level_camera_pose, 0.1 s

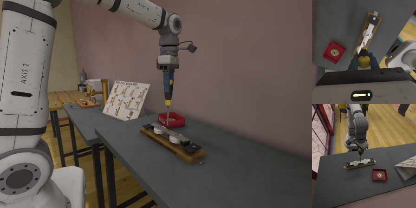R 50 85 599, 1 100 0, -42 0 -91, 30. Camera 1170, 0 24 97, 100 0 0
R512521400501600500458500409030

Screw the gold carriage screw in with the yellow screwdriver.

R512523400501600501457501410021
